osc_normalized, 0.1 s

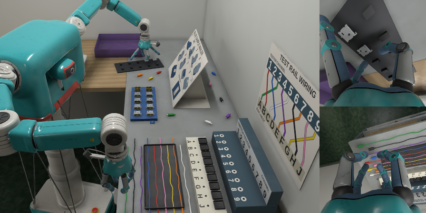R 523 -451 167, -1 0 -100, 68 73 0, 33, tips 0 -23 123, 22 0 123, 0 23 123, -23 0 123. L 305 643 43, 1 0 -100, 61 -79 1, 36, tips 0 25 111, 96 0 109, 0 -25 111, -97 0 108. Base. Camera 761 -992 870, -17 80 -58, 97 22 2

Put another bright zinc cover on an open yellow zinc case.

[0.000, 0.000, 0.000, 0.000, 0.000, 0.000, 0.48, 0.000, 0.000, 0.000, 0.000, 0.000, 0.000, 0.000, 0.000, 0.000, 0.000, 0.000, 0.000, -0.014, 0.027, -0.025, 0.002, 0.006, -0.021, 0.43, 0.000, 0.000, 0.000, 0.000, 0.000, 0.000, 0.000, 0.000, 0.000, 0.000, 0.000, 0.000, 0.000, 0.000, 0.000]
